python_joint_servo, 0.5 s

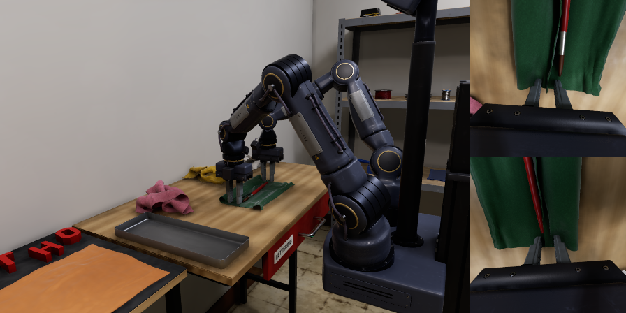R joints -11 31 4 95 -24 61 -63, 473 -138 819, 0 0 -100, 100 2 0, 22. L joints -19 32 -2 97 -21 60 -60, 465 115 819, 0 0 -100, -100 -2 0, 23. Torso joints 359. Base. Camera -106 1013 1219, 52 -82 -24, -85 -53 -3
right.servo_j([-0.198, 0.542, 0.072, 1.667, -0.425, 1.070, -1.093])
right.gripper.move(0.022)
left.servo_j([-0.330, 0.550, -0.033, 1.685, -0.372, 1.042, -1.041])
left.gripper.move(0.023)
torso.move(0.359)
base.move(0.000, 0.000, 0.000)

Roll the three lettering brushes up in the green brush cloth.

right.servo_j([-0.197, 0.543, 0.072, 1.667, -0.425, 1.070, -1.093])
right.gripper.move(0.010)
left.servo_j([-0.329, 0.552, -0.033, 1.683, -0.371, 1.043, -1.042])
left.gripper.move(0.008)
